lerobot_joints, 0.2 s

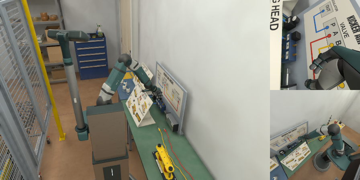R joints 65 28 118 -12 -30, 292 -515 279, -19 -32 -93, 75 -66 8, 25, tips 15 27 124, 24 67 125, 6 67 126. Torso joints 800. Base. Camera -1068 8 1234, 84 -18 -52, -21 -98 0
{"j1.pos": 65.4, "j2.pos": 28.4, "j3.pos": 117.9, "j4.pos": -12.4, "j5.pos": -30.4, "grip.pos": 26, "thumb_x.pos": 14.9, "thumb_y.pos": 26.7, "thumb_z.pos": 124.2, "index_x.pos": 23.7, "index_y.pos": 66.7, "index_z.pos": 125.1, "middle_x.pos": 6.3, "middle_y.pos": 66.8, "middle_z.pos": 125.5, "t1.pos": 799.7, "forward.pos": 0.0, "left.pos": 0.0, "turn_left.pos": 0.0}

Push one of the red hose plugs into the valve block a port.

{"j1.pos": 68.4, "j2.pos": 31.9, "j3.pos": 121.4, "j4.pos": -21.8, "j5.pos": -23.8, "grip.pos": 26, "thumb_x.pos": 15.5, "thumb_y.pos": 26.9, "thumb_z.pos": 124.1, "index_x.pos": 23.6, "index_y.pos": 67.2, "index_z.pos": 124.9, "middle_x.pos": 6.3, "middle_y.pos": 66.8, "middle_z.pos": 125.6, "t1.pos": 799.7, "forward.pos": 0.0, "left.pos": 0.0, "turn_left.pos": 0.0}
